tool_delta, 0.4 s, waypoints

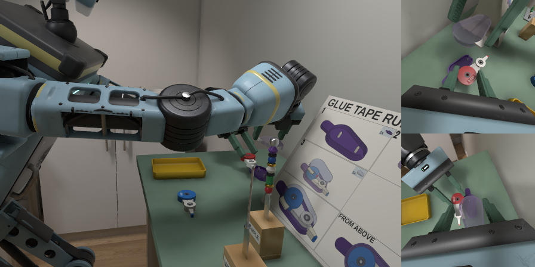R 203 238 851, -9 81 58, 99 1 15, 65. L 155 303 891, 48 65 -59, -78 0 -62, 41. Camera 367, 1 27 96, 100 -5 0

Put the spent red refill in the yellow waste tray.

R500500500500500500490 L446612421459500534490
